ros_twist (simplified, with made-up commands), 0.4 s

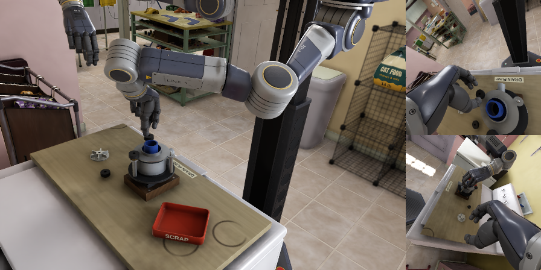R 481 -329 272, 0 0 -100, 22 98 0, 36, tips 15 21 125, 24 72 126, 6 72 126, -10 40 66, -21 39 59. L 475 -49 162, 0 -1 -100, 81 59 0, 27, tips 15 -26 124, 24 -68 125, 6 -68 125, -10 -40 66, -21 -39 59. Base. Camera 913 550 567, -64 -59 -49, -71 70 7

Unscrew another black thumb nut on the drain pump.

right_twist: {linear: {x: -0.001, y: 0.004, z: 0.001}, angular: {x: 0.00, y: 0.00, z: 0.00}}
right_gripper: {position: 0.036}
right_thumb: {thumb_x: 0.000, thumb_y: 0.000, thumb_z: 0.000}
right_index: {index_x: 0.000, index_y: 0.000, index_z: 0.000}
right_middle: {middle_x: 0.000, middle_y: 0.000, middle_z: 0.000}
right_ring: {ring_x: 0.000, ring_y: 0.000, ring_z: 0.000}
right_little: {little_x: 0.000, little_y: 0.000, little_z: 0.000}
left_twist: {linear: {x: -0.001, y: 0.004, z: -0.002}, angular: {x: 0.00, y: 0.00, z: 0.00}}
left_gripper: {position: 0.028}
left_thumb: {thumb_x: 0.000, thumb_y: 0.000, thumb_z: 0.000}
left_index: {index_x: 0.000, index_y: 0.000, index_z: 0.000}
left_middle: {middle_x: 0.000, middle_y: 0.000, middle_z: 0.000}
left_ring: {ring_x: 0.000, ring_y: 0.000, ring_z: 0.000}
left_little: {little_x: 0.000, little_y: 0.000, little_z: 0.000}
cmd_vel: {linear: {x: 0.000, y: 0.000}, angular: {z: 0.000}}
